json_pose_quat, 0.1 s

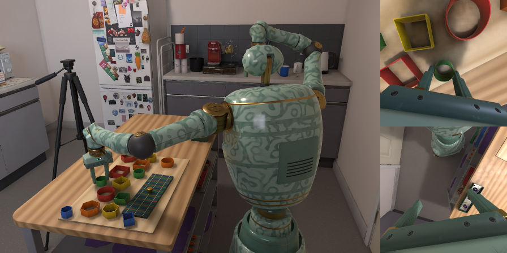R 387 -140 394, 0 0 -100, 0 100 0, 110. L 284 682 32, 0 0 -100, -17 99 0, 44. Base. Camera -890 732 695, 87 -34 -36, -37 -93 -2
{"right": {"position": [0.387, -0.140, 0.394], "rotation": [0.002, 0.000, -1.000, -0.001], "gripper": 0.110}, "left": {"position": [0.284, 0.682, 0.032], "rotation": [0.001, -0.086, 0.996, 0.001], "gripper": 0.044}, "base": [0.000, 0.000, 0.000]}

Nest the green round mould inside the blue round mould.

{"left": {"position": [0.283, 0.681, 0.049], "rotation": [0.002, -0.086, 0.996, -0.003], "gripper": 0.038}}
